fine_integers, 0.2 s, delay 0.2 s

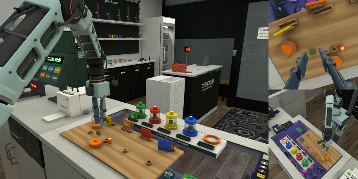R 514 277 78, 1 -1 -100, -6 -100 1, 35. Base. Camera 53 -353 420, 72 65 -25, 67 -74 -1
51371,27747,7777,31338,-1008,94,3542,0,0,0

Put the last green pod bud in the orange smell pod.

50887,28339,7255,31389,-1029,-59,3543,-2,1,0
